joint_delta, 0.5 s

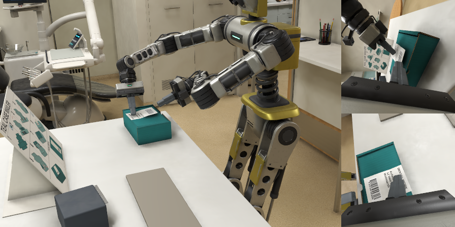R joints 74 26 -82 70 105 -62 -55, 537 -32 939, 0 58 -81, 100 0 1, 0. L joints 60 -1 -103 103 -8 -114 14, 420 -50 955, 93 14 -34, -34 -5 -94, 0. Torso joints 454. Base. Camera 700 1446 1502, -19 -91 -36, -97 23 -5

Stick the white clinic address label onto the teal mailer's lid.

R494493495489497501497501 L523547628453641621416500 B500500500
